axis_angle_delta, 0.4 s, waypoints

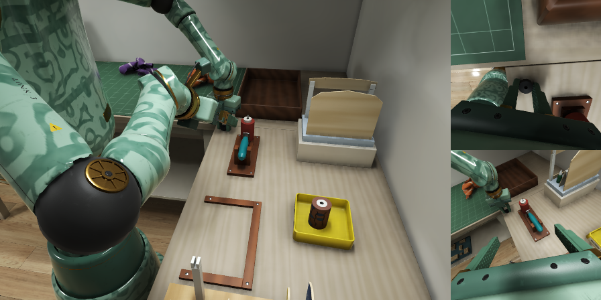R 388 -26 222, 46 62 -63, 80 -60 0, 110. L 458 259 17, 0 -1 -100, 81 -59 0, 26. Base. Camera 333 -662 580, 11 80 -58, 99 -15 -2

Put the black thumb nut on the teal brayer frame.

right position: 0.0 0.0 0.0
left position: 0.8 -1.4 11.7; rotation: 0.43 -0.83 -0.35 0.1; gripper: 1.8
